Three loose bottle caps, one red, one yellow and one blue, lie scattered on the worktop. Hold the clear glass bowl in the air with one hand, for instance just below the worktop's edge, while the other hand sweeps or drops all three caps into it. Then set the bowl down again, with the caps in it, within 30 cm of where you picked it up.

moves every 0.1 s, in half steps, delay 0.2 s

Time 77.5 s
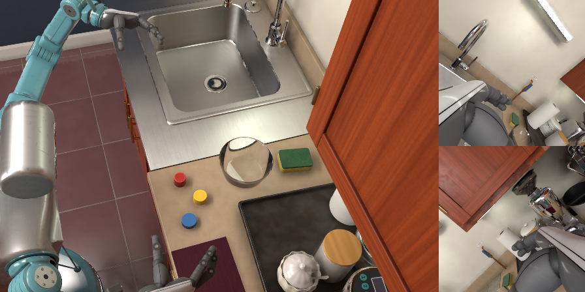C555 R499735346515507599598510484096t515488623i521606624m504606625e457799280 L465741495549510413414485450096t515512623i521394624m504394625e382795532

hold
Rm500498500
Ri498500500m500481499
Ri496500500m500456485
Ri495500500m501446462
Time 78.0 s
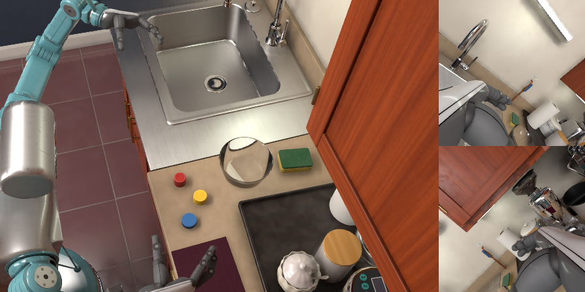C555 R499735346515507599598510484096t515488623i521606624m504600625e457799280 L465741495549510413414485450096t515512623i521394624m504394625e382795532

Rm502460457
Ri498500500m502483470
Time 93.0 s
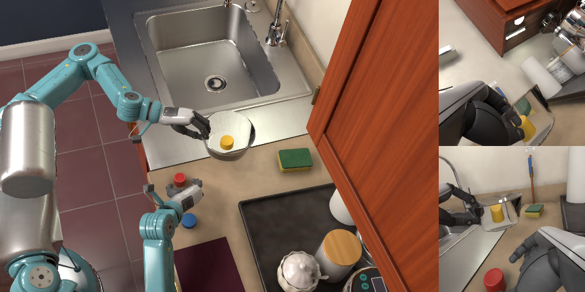C555 R496804422478564574596500528033t515514624i515579626m506544574e480813316 L509789453569571487429570505000t515461624i521443625m505447625e418789520

R495514515t500504500i500494500
Rt500504500i500494500
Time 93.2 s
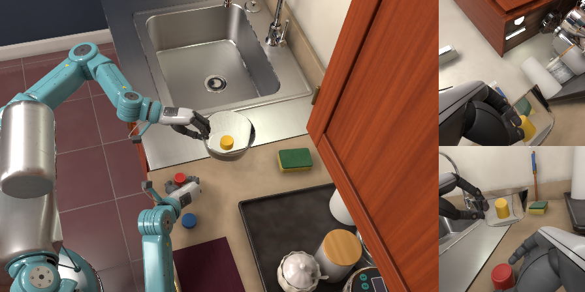C555 R494808426478564574596500528028t515516624i515575626m506544574e481815320 L509789453569571487429570505000t515461624i521443625m505447625e418788520

Rt500504500i500494500
Rt500504500i500494500
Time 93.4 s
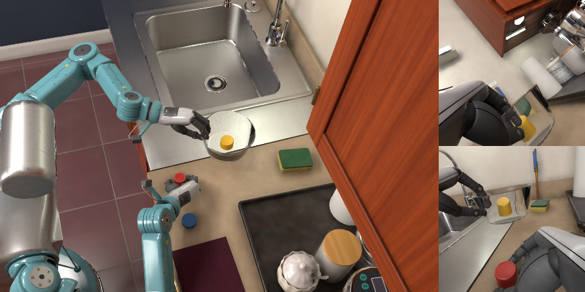C555 R494809427478563574596500528025t515518624i515572626m506544574e481816321 L509789453569571487429570505000t515461624i521443625m505447625e418788520

Rt500504500i500494500
Rt500502500i500496499
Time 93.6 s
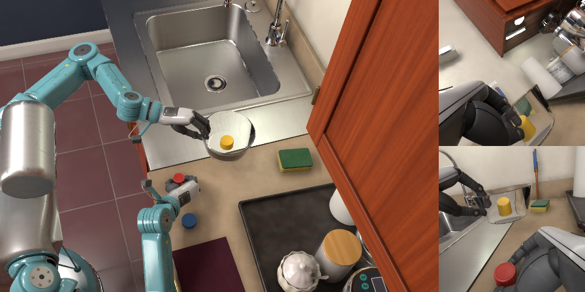C555 R494809427478564574596500528021t515520624i515569626m506544574e481816321 L509789453569571487429570505000t515461624i521443625m505447625e418788520

Rt501507499i501492498m500500499
Rt501512497i502488496m500500497
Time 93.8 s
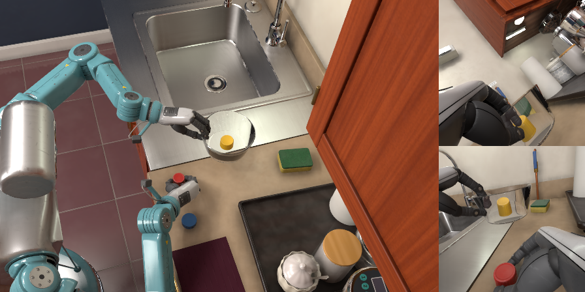C555 R494809427478564574596500528020t515521625i515567626m506544574e481816321 L509789453569571487429570505000t515461624i521443625m505447625e418789520

R500496502t501514497i502487496
R505474505502498500500t501515497i502486496m500500497
